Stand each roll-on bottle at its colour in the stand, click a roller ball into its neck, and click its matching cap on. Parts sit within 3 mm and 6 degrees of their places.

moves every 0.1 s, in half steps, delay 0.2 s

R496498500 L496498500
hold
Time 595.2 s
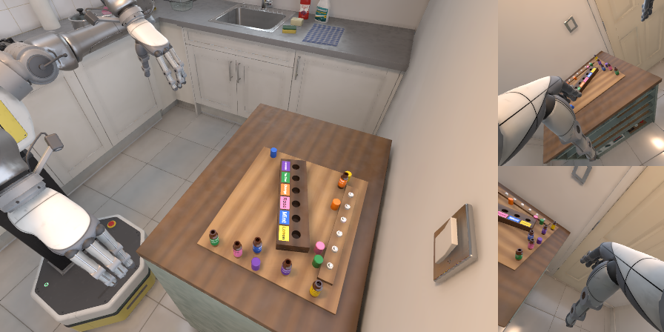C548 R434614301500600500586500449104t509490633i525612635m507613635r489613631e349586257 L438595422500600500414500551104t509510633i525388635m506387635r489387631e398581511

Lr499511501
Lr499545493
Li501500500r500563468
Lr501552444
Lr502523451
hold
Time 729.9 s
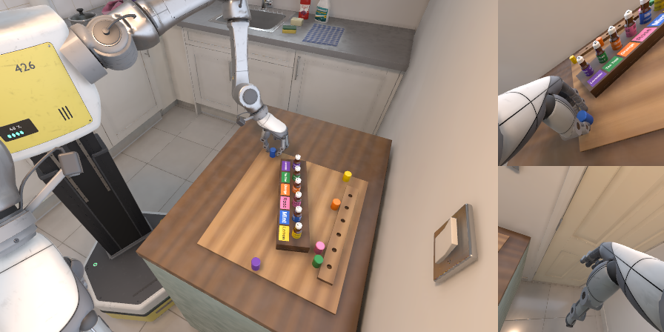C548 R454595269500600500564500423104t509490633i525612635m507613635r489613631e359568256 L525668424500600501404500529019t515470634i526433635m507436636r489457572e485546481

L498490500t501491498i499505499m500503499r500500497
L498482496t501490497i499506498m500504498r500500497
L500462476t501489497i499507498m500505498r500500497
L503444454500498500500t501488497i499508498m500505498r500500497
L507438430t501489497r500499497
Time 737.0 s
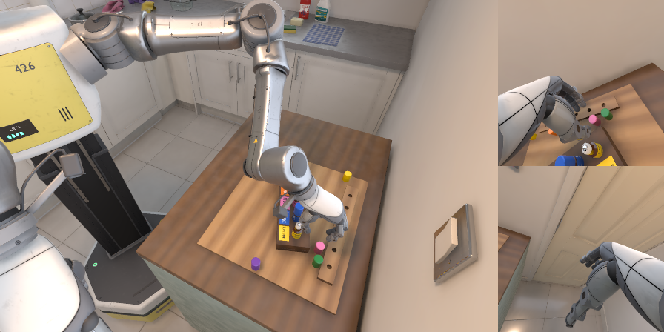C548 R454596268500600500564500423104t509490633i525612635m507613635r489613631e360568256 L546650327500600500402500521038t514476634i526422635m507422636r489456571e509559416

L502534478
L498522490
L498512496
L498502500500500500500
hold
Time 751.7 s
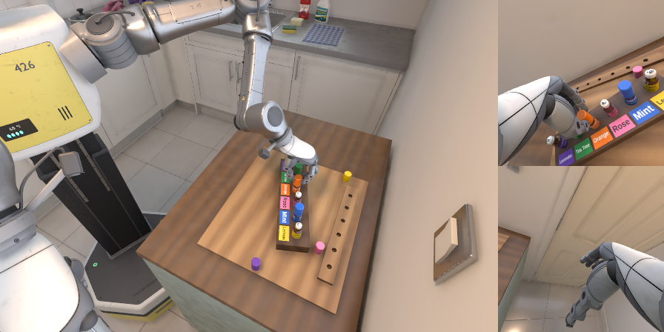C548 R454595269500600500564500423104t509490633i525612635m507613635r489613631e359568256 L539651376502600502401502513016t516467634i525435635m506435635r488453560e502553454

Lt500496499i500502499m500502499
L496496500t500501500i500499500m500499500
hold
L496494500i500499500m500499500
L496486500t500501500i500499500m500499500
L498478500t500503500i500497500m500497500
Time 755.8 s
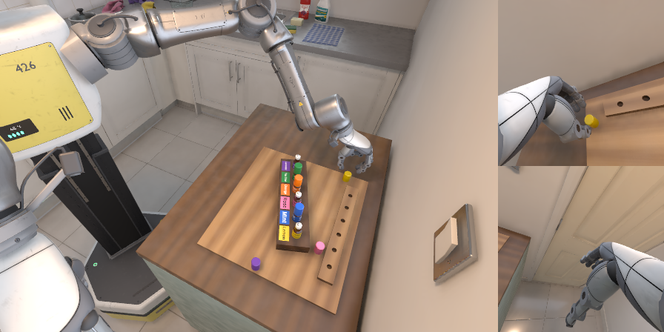C548 R454595269500600500564500423104t509490633i525612635m507613635r489613631e359568256 L586659394500600500401500511038t514476634i526422635m507422636r489456571e505560448

hold
hold
L498508500t501496500i500503500m500504500
L498520500t501495500i500505500m500506500
L498528500t501495500
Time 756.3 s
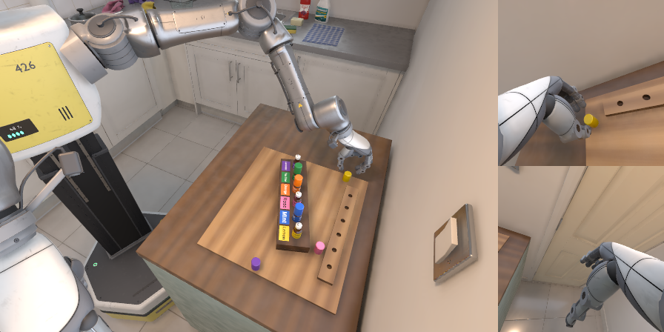C548 R454595269500600500564500423104t509490633i525612635m507613635r489613631e359568256 L586660394500600500401500511038t514476634i526422635m507422636r489456571e505560448

L498528500t501495500i500505500m500506500
L496520498t501496500i500505500m500506500
L496510500t501496500i500505500m500506500
L496502500t501496500i500505500m500506500
Lt500498500i500505500m500503500
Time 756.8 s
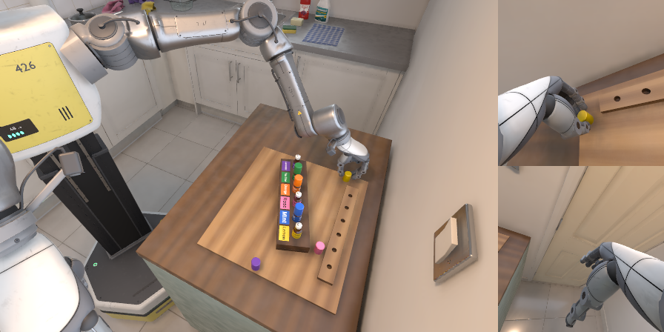C548 R454595269500600500564500423104t509490633i525612635m507613635r489613631e359568256 L587667394500600500401500511021t515469634i526430635m507432636r489456571e506565446

Lt500501500i500505500m500500499
Lt501495499i500501500m500503499
Lt501488497i499502499m500506498r500500498
Lt502486496i499503498m500507497r500500497
Lt501487496i499505498r500500497
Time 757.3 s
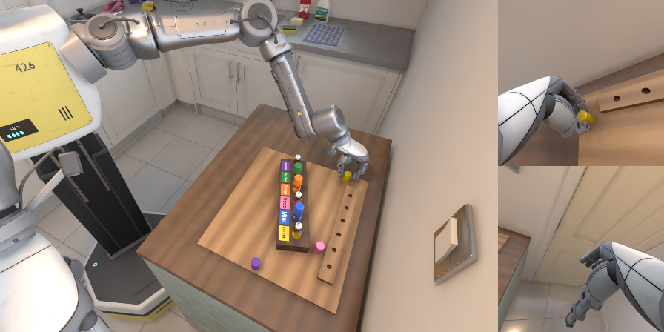C548 R454595269500600500564500423104t509490633i525612635m507613635r489613631e359568256 L587667394500600500401500511017t515468635i526434636m507435636r489456571e506565446

Lt501488497m500507497r500500497
L496492500t501488497r500500497
L492484498t501488497r500500497
L478468482500502500500e500478496
L461454463t501488497r500499497
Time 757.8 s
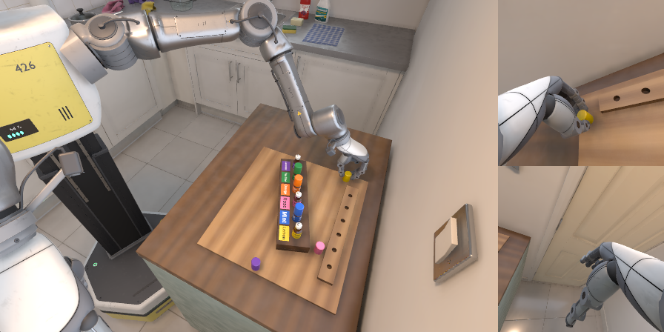C548 R454595269500600500564500423104t509490633i525612635m507613635r489613631e359568256 L586666394500600500401500511016t516467634i526434635m507435636r489456565e505565447

L445446441500502500500t501487496i499506498m499508497r500499497
L433448429500502500500t501486496m499509497
L427448423t501484496i499507498r500499498
L427452423500504500500t502484495m500509496e504480478
L427456421t501484495r500498499e506480470
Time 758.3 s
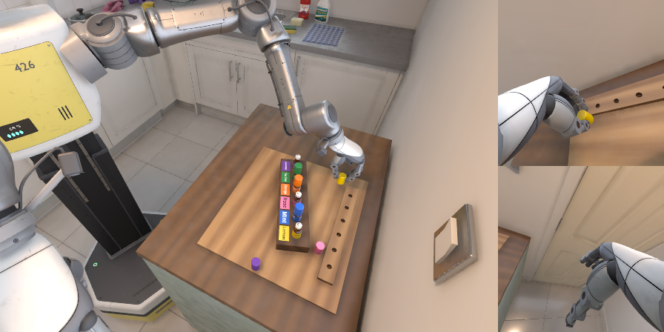C548 R454595269500600500564500423104t509490633i525612635m507613635r489613631e359568256 L574655381501600500401501513015t516466634i526434635m507435636r489455562e505558448

L425458421t501484495e507486464
L425460421500502502500t501484495m499510496e507488464
L425462421t501484495e509492454
L423466419500504500500t501484495e509492450
L423470419t501484495i498508498
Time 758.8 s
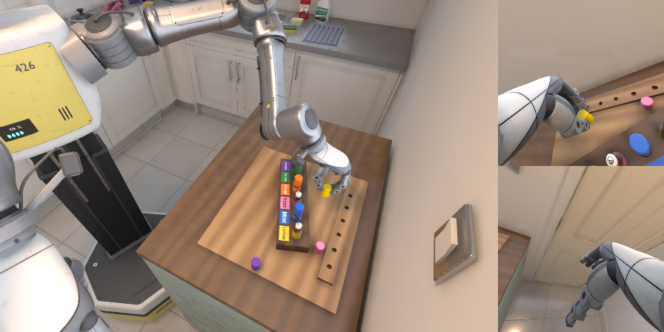C548 R454595269500600500564500423104t509490633i525612635m507613635r489613631e359568256 L555645360501600499401501515015t516466634i526434635m507435636r489453560e505553442

L427478423t501484495
L433486429500502500500t501484496
L447498447t501484495
L463510465500502500500t501484495
L482512482t502483495e504508474
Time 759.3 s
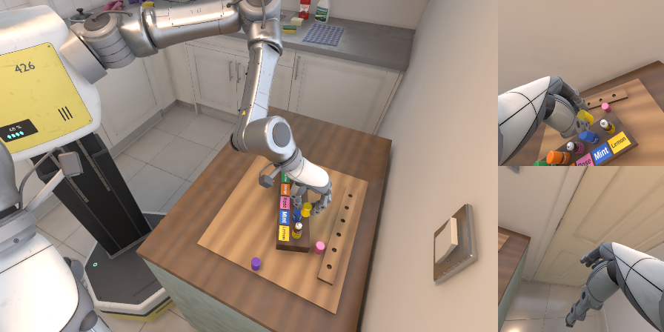C548 R454595269500600500564500423104t509490633i525612635m507613635r489613631e360568256 L537639340502600499402502517015t516467634i526435636m506435636r489453560e507552429

L492508494t501484495i499507497e502504484
L496502500t501484495e500500488
Lt501484495e500500490
Lt501484495
Lt501484495
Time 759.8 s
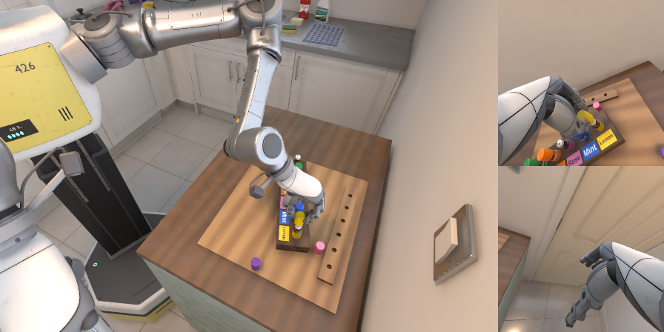C548 R454595269500600500564500423104t509490633i525612635m507613635r489613631e360568256 L534642337501600499402502518015t516467634i526435635m506435636r489453560e508554424

L498500502t501484495
L500506500502500502500t501484495
L502512500504500504500t501484495
L502516500t501484495
L498520500502502502500t501484495
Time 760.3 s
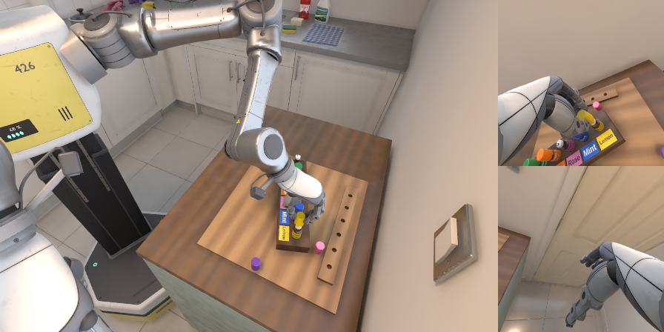C548 R454595269500600500564500423104t509490633i525612635m507613635r489613631e360568256 L534643337500600500402500518015t516467634i526435635m506435636r489453560e508553424

L498524500t501484495
L498524500t501484495
L496518500t501484495
L496512500t501484495
L496504500t501484495
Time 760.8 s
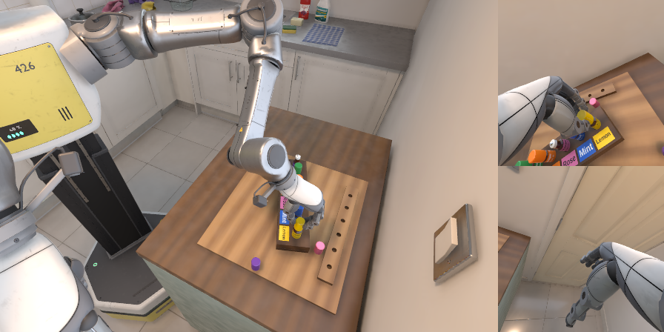C548 R454595269500600500564500423104t509490633i525612635m507613635r489613631e360568256 L535649337499600502402498518015t516466634i526435635m506435636r489453560e508557422

Lt501484495
Lt501484495
Lt501484495
Lt501488497i499505499m500507497
Lt500496499i500502500m500503499
L498496500t500501500i500499500m500499500
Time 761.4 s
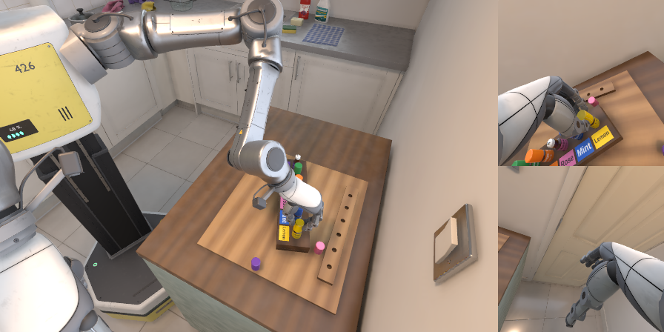C548 R454595269500600500564500423104t509490633i525612635m507613635r489613631e360568256 L535650337499600502402499519015t516467634i526435635m506435636r489453560e509558421

hold
L496494500m500499500
L496488500500500498500t500501500i500499500m500499500
L498482500498500496500t500503500i500497500m500497500
L504476500t499506499i500493500m500491499r500501503
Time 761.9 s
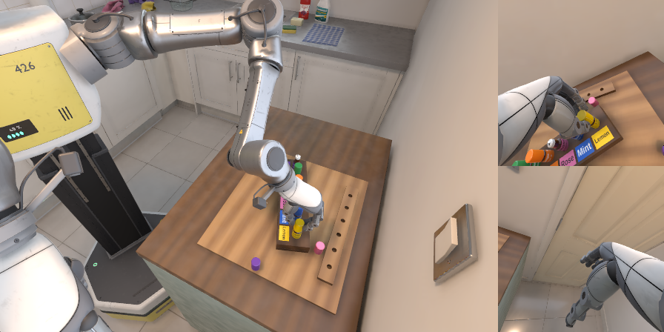C548 R454595269500600500564500423104t509490633i525612635m507613635r489613631e360568256 L535650337499600502402499519019t515468634i526433635m507433636r489453560e509558421

L512474498498500496500t499508499i500490500m500489499r500501506
L522478496498500496500t499505500r500501506
L526488496498500496500m500497500r500501506
L520498498498498496500r500502504
L510506498r500502504
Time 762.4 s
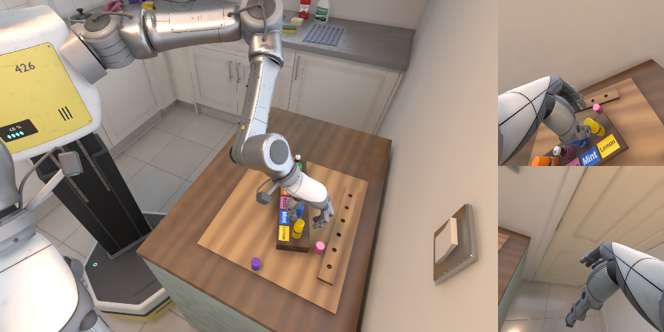C548 R454595269500600500564500423104t509490633i525612635m507613635r489613631e360568256 L539645336502600500402502519038t514476634i526423635m507422635r489455567e508556423

L504514500500500498500
L500522504
L498532508
L500540508t500499500e502518486
L502538506
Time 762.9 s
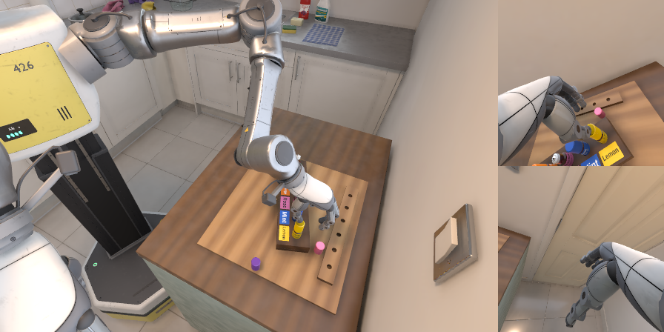C548 R453595269500600500564500423104t509490633i525612635m507613635r489613631e360568256 L541646335503600499402504518039t514477634i526422635m507422635r489457571e509557422

hold
hold
Lt499502502
L502532508
L500516506500500496500t499503502
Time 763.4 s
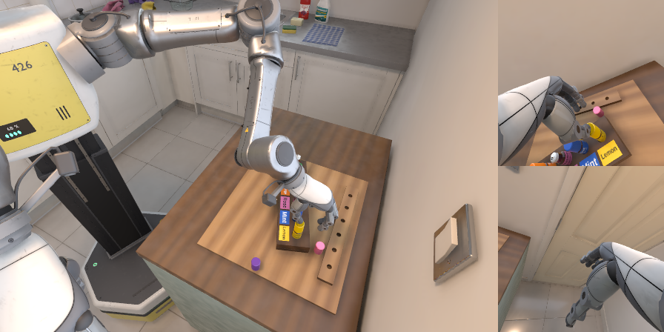C548 R453595269500600500564500423104t509490633i525612635m507613635r489613631e360568256 L541646335502600498402502518036t515474633i526422635m507422635r489457571e508557421

L498500502500500498500t499503502
L498494500500498498500t499504502
L496488500500496496500
L494484500500486496500
L498480498500476498500t500499499
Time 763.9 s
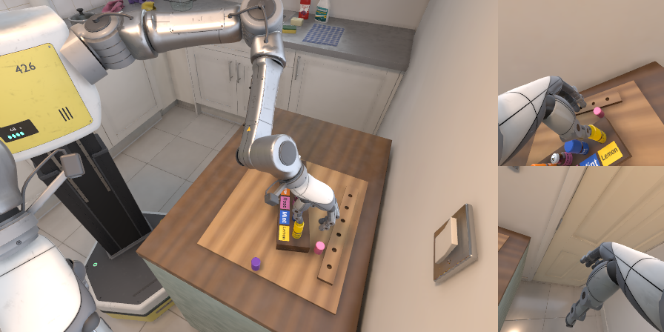C548 R455596268499600500564500423104t509490633i525612635m507613635r489613631e360568256 L541646335501600498402501517039t514478635i526422635m507422635r489457571e508557422

L504484494500468500500t500498499
L508492492500464500500
L510496490502462500500e499506448
L510500490502462500500e497506444
L510502490500462500500e495508442
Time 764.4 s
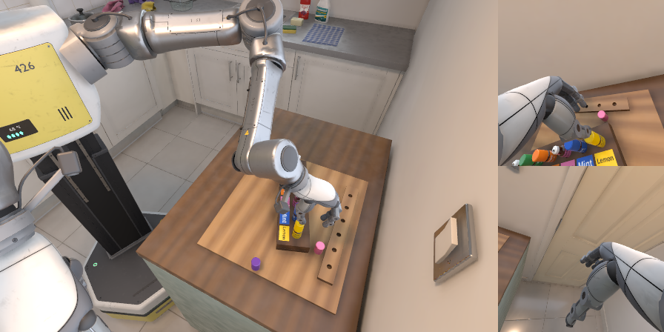C548 R454595269500600500564500423104t509490633i525612635m507613635r489613631e360568256 L543643334502600498400502492038t514477635i526422635m507422635r489457571e508556417

L510506490500462500500
L512508490500464500500
L512516490502464500500
L512522492502462500500
L510528492500462500500
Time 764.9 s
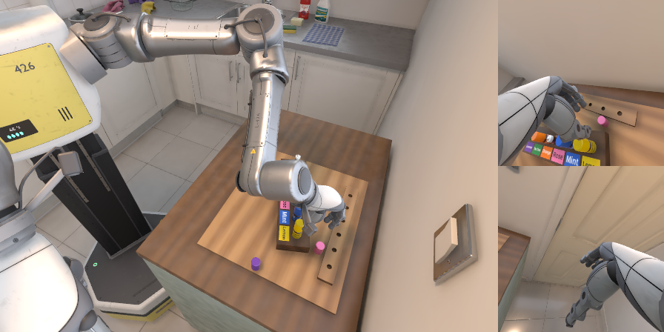C548 R454595269500600500564500423104t509490633i525612635m507613635r489613631e360568256 L547645331501600499409501459038t514477635i526422635m507422635r489457571e507559404

L508536492500466500500
L504544494500470500500
L502544496500476500500
L500538498500484500500e485530462
L498526500500492498500e490522474
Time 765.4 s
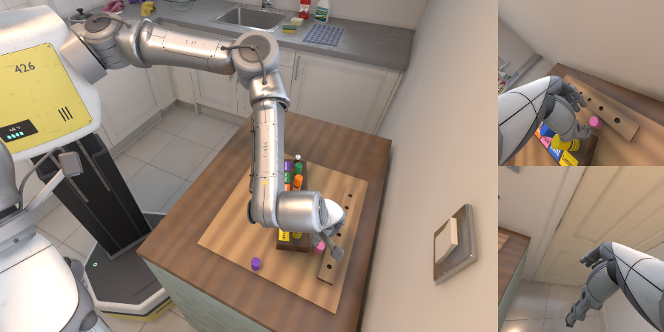C548 R454595269500600500564500423104t509490633i525612635m507613635r489613631e360568256 L549655329500600500426500433038t514477635i526422635m507422635r489457571e505568392

L498512502500496498500
hold
L498498500
hold
hold
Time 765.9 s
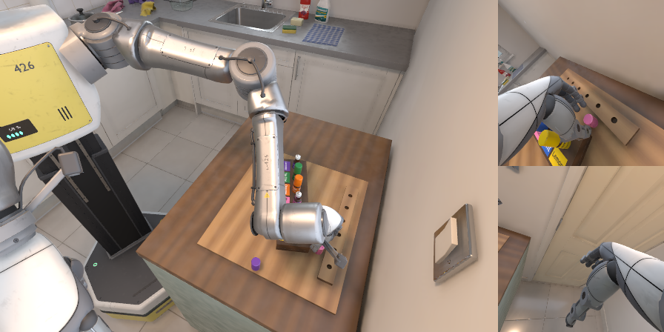C548 R454595269500600500564500423104t509490633i525612635m507613635r489613631e360567256 L550660329500600500431500428038t514477635i526422635m507422635r489457571e503572388

L498508502t501497499i499501500m500502500
L498520504t501493500i499505500m500505500
L498526504t501494500
L498526500i500505500m500505500
L496520500t501495500i500504500m500505500
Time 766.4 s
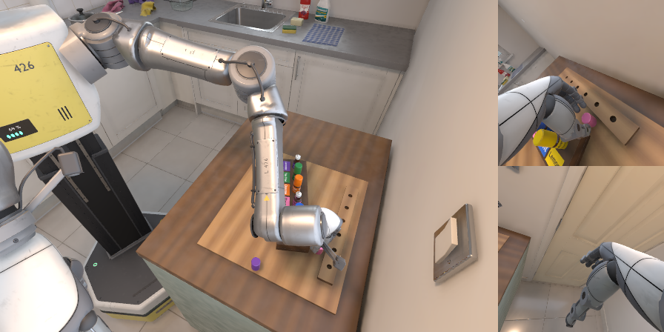C548 R454595269500600500564500423104t509490633i525612635m507613635r489613631e360567256 L550663329500600500430500428031t515472634i525425635m507426635r489457571e503574387

L496512500500500500500i500504500m500505500
L498502502t501496500i500505500m500505500
Lt501496500i500505500m500505500
Lt500500499i500505500m501500500
Lt501495498i500501499m500502499
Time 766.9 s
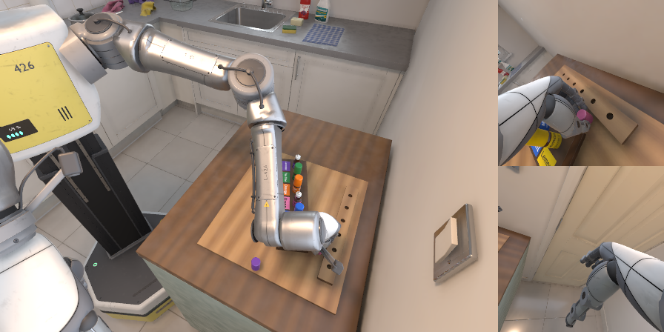C548 R454595269500600500564500423104t509490633i525612635m507613635r489613631e360567256 L550667329500600500430500428019t516467635i525432636m507433636r489457571e502577386

Lt501488497i499503499m500504498r500499497
Lt502483495i499505498m499507497r500500497
Lt501484496i499507498m499508497r500500497
Lt501485496i499508498r500500497
L496492502t501486496r500500497
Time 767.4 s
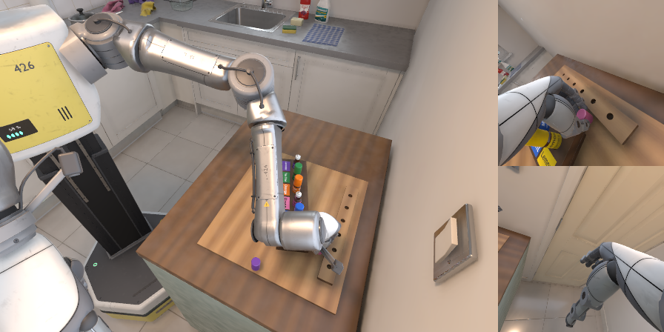C548 R454595269500600500564500423104t509490633i525612635m507613635r489613631e360567256 L550667329500600500430500428016t516465634i526432636m507433635r489456569e503577386

L496484502t501486496r500500497
L496454506500504500500t501486495i499508497r500499497
L494426512500508500500t501486495r500499497e510448524
L486410526500512500500t501486496r500499497
L481410540500518500500t501485496
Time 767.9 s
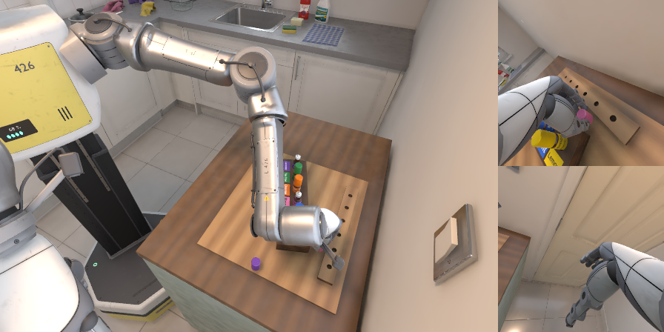C548 R454595269500600500564500423104t509490633i525612635m507613635r489613631e360567256 L550661330500600500429500429015t516465634i526433635m506434635r489456564e503575388

L475420558502522500500t501485496r500499498
L471434572502526500500t501485495
L467452582502530500500t501485495r500498499
L465466587500532500500t501485495e502464604
L465484583500532502500t501485496e495472596
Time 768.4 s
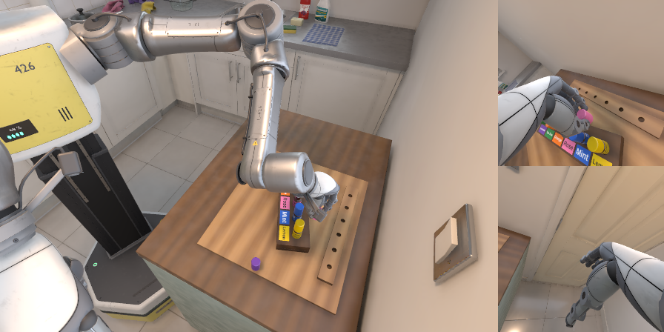C548 R454595269500600500564500423104t509490633i525612635m507613635r489613631e360568256 L545641343502600500417501444015t516465634i526433635m506434635r489454561e508558408

L469500572502528502500t501485496
L477512550502522500500t501485496
L486516530500514500500t501485495
L492514514500508500500t501485495
L496508506t501485495
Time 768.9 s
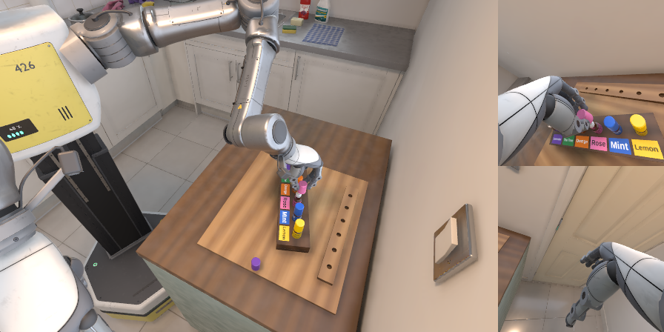C548 R454595269500600500564500423104t509490633i525612635m507613635r489613631e360568256 L538640361502600500406502466015t516465634i526433635m506434635r489453560e507552433

L496502502500502502500t501485495
Lt500485495
L496498502500500500500t500485496
Lt500485496
Lt500485496
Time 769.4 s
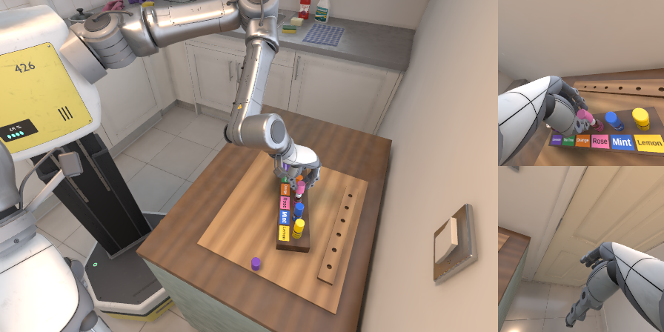C548 R454595269500600500564500423104t509490633i525612635m507613635r489613631e359568256 L538642362501600500405501469015t516465634i526433635m506434635r489453560e507552435

L496502500502500500500t500485495
L494508500504500500500t500485495
L494516502t500485495
L496520502t500485495
L498524502t500485495
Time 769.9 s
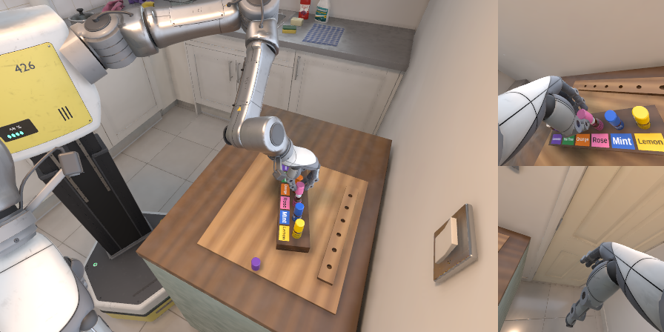C548 R454595269500600500564500423104t509490633i525612635m507613635r489613631e360568256 L537644362501600502405502469015t516465634i526433635m506434635r489453560e507553434

L498524500t500485495
L498518500500500500500t500485495
L496512500t500485496
Lt500485496
Lt500485496i498508498
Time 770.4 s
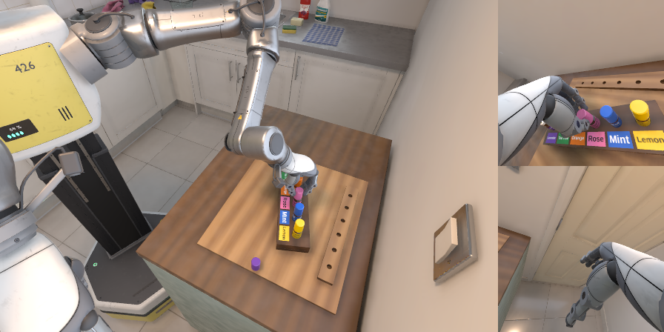C548 R454595269500600500564500423104t509490633i525612635m507613635r489613631e360568256 L537650363501600502405502469015t516465634i526433635m506434635r489453560e508557432

Lt500485495
Lt500485495m501507497
L498498500t500485495
Lt500489497i499506498m500506498
Lt500496499i500502499m499502499
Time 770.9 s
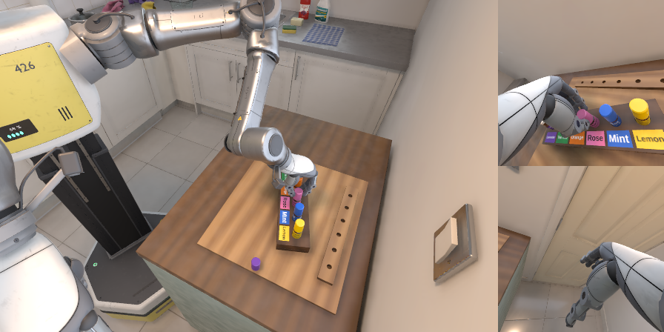C548 R454595269500600500564500423104t509490633i525612635m507613635r489613631e360568256 L537651363501600502405502469016t516465634i525433635m507434635r489453560e508557432

L496496500t500501500i500499500m499500500
Lm499499500
L496494502i500499500m500499500
L498486502t500500499i500499500m500499500
L500478502t500502500i500497500m500497500
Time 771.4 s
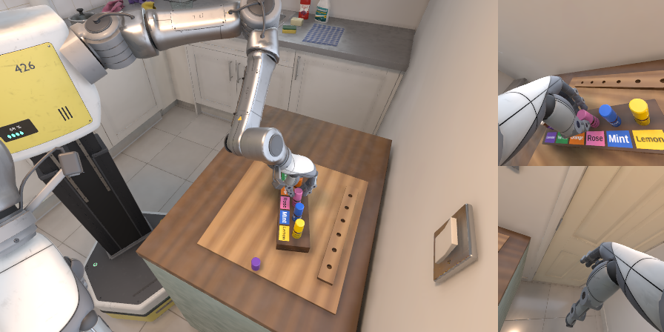C548 R454595269500600500564500423104t509490633i525612635m507613635r489613631e360568256 L537650363501600502405502469019t516467635i526431635m506432636r489453560e508557432

L506474502500500498500t499507500i500493500m500493500r500502503e498484498
L514474504t498509500i500491500m500491500r500503507
L522478508498500498500i500494500r500503507
L528486510498500498500i500498500m501497500r500501506
L522498508r500500504
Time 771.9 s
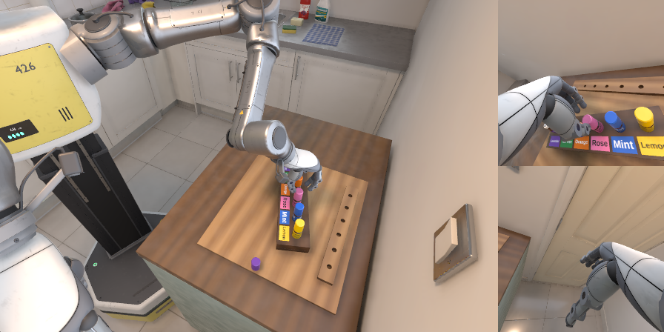C548 R454595269500600500564500423104t509490633i525612635m507613635r489613631e360568256 L540645363502600502405502469035t514474634i526423635m506424636r489456565e507554434

L512506504500500498500r500500503
L504514504
L498522504
L494530506
L496538508
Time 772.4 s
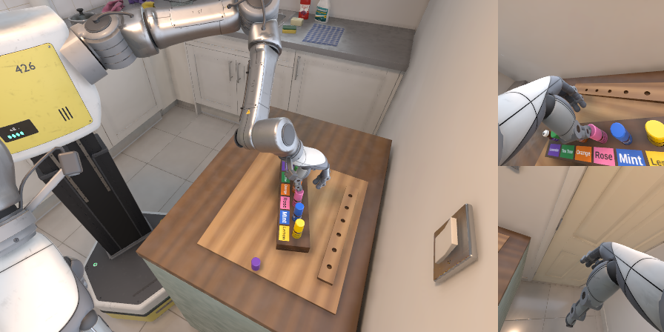C548 R454595269500600500564500423104t509490633i525612635m507613635r489613631e360568256 L544646364503600500405503469038t514477634i526422635m507422636r489456571e507554435

hold
L502536510
Lt499503502
hold
L500532510t499504503
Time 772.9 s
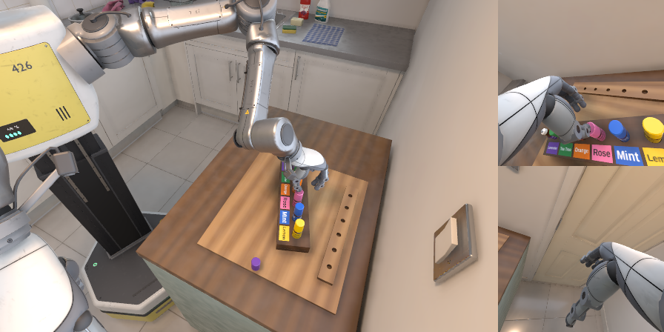C548 R453595269500600500564500423104t509490633i525612635m507613635r489613631e360568256 L544646364502600499405501469035t515474633i526422635m507422636r489456571e507555435

L498516506502500498500
L498500502500500498500t499504502
L498492500t499504501
L492486496502502496500
L476478480502506498500e502488484
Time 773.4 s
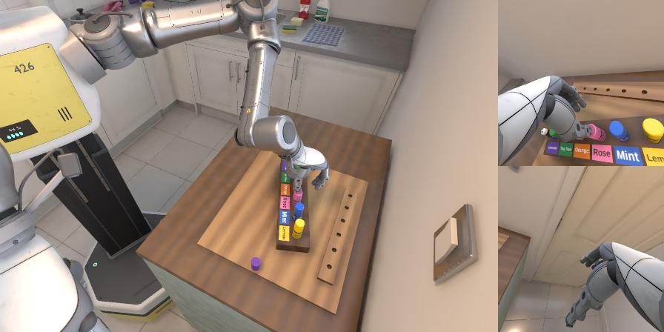C548 R454596269500600500564500423104t509490633i525612635m507613635r489613631e360568256 L544646364500600498405500469038t514477635i526422635m507422636r489456571e507554437

L459474461502512498500t500499499e504488470
L445480437502516498500t500498499
L435492423500516500500
L431500415500516502500
L429506417500516502500e505510420
